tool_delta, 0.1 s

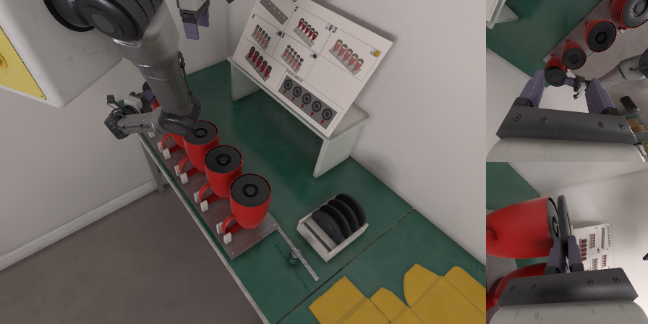R -343 709 891, 42 0 91, 0 -100 0, 9. L -134 439 869, 0 100 0, -28 0 -96, 71. Base. Camera 1691, 0 78 63, 100 0 0

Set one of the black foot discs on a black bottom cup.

R499490499500500500491 L500500500 B500500500
